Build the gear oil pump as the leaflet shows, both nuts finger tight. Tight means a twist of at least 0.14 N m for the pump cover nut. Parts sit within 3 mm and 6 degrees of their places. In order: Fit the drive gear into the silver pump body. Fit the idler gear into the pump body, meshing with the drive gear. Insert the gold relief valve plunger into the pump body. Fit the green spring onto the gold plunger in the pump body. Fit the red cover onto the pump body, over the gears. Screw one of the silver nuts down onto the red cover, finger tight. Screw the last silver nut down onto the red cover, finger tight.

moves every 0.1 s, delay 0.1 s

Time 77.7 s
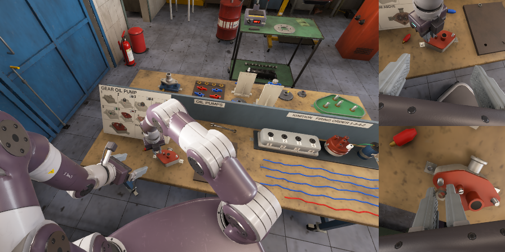C553 R456710366501600499594500535016e485598333 L446659326536573558585500447094e431549279

R499502504
R500502503
R500504502
R500505500
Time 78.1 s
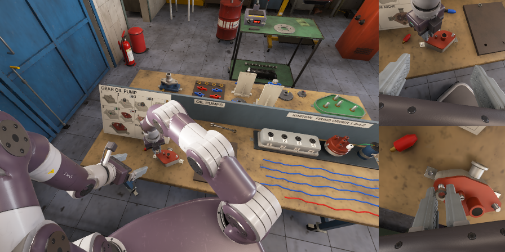C553 R456711367501600499594500535016e485600334 L446659326536573558585500447094e431549279

R500505499
R501505499
R501506500
R501504500
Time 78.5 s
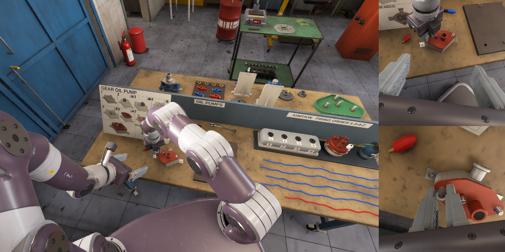C553 R455713368501600499594500535016e484603334 L446659327536573558585500447094e431549279

hold
hold
R501500500500522500500
R501500500500545500500
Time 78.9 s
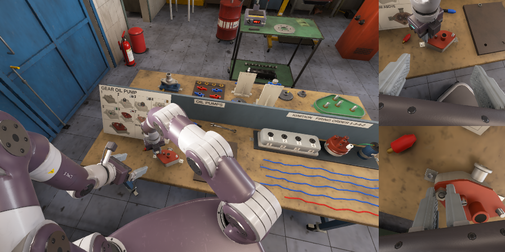C553 R455714368501600499595500533016e484603334 L446659327536573558585500447094e431549279

R501500500501556500500
R501500500501557500500
R501500500500558500500
R502500500500558500500
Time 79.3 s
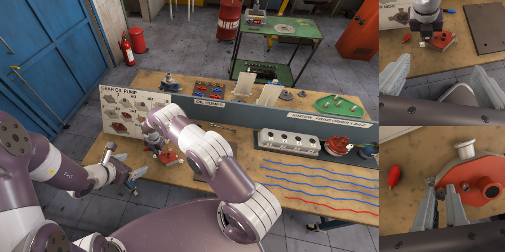C553 R455714368500600499585499447016e484603334 L446659327536573558585500447094e431549279

R502500500500557500500
R502500500500557500500
R502500500500557500500
R502500500500557500500
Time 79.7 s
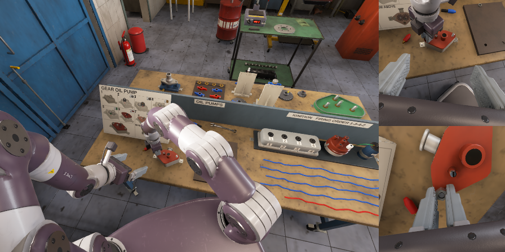C553 R455715368500600499529499404016e485603334 L446659327536573558585500447094e431549279

R502500500500557500500
R502500500500557500500
R502500500500557500500
R502500500500557500500
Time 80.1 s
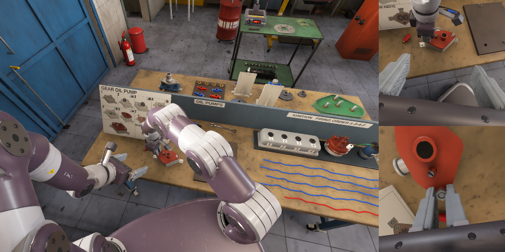C553 R455715368500600499451499413016e485604334 L446659327536573558585500447094e431549279

R502500500500558500500
R502500499500557500500
R502500499500557500500e498499503 Le500500499
R502500499500557500500
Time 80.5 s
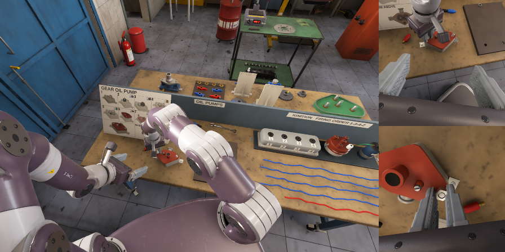C553 R455715368500600499401500487016e484603334 L446659327536573558585500447094e431549279

R501500499500557500500
R501500499500557500500
R501500499500556500500
R501500499500556501500
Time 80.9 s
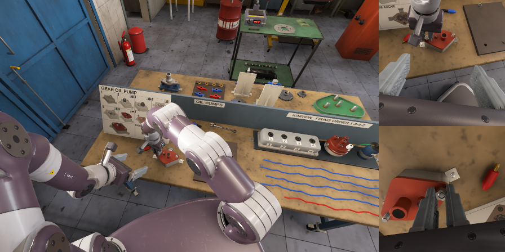C553 R455715368501600499417501556016e484603334 L446660326536573558585500447094e431550279

R501500499500556501500
R501500500500557500500
R501500500500557500500
R501500500500557500500
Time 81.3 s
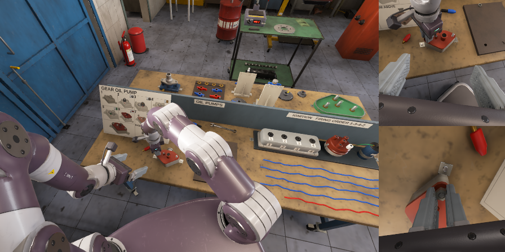C553 R456715368501600499484501599016e484603335 L446660327536573558585500447094e431550279

R501500500500556500500
R501500500500553500500
R501500500500534500500
hold
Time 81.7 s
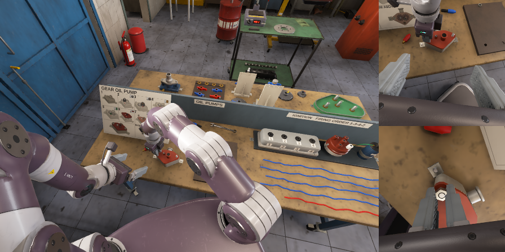C553 R456715368500600499559501581016e484604335 L446660327536573558585500447094e431550279

R501500500500502500500
hold
hold
R501499500500500500500
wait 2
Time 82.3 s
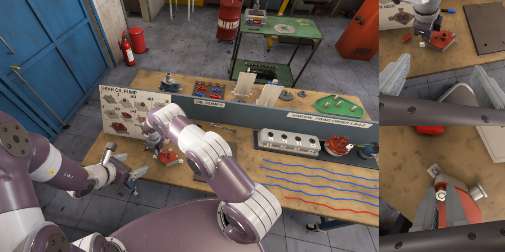C553 R456715368500600499561501579016e484604335 L446660327536573558585500447094e431550279

hold
R501499499500500500500
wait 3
R501499500500499500510
R501500500500493500509
R501500500501486500500
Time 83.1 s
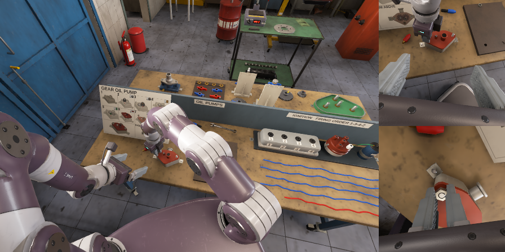C553 R456715367500600499561501579026e484604334 L446660326536573558585500447094e431549279

R501500500501474500500
R501499499500462500500
R500499499500453500500
R500499499500447501500
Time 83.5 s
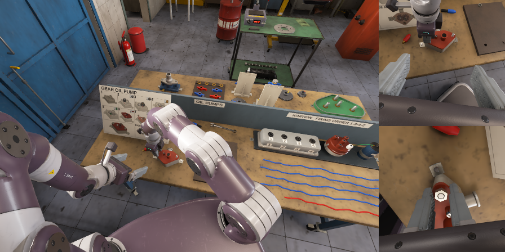C553 R456715368501600499530501595025e484604334 L446660326536573558585500447094e431550279

R501499500500445500500
R501499500500444500500
R501499499500445500500
R501499499500445500500
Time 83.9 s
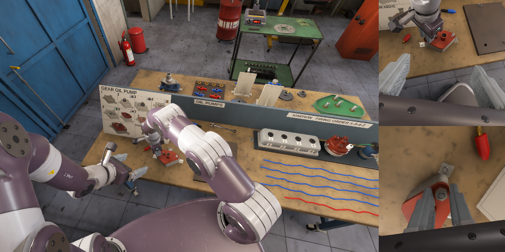C553 R455715368501600499454501589025e484604334 L446660326536573558585500447094e431550279

R501499499500445500500
R501499499500444500500
R501499499500444500500
R501499499500445500500
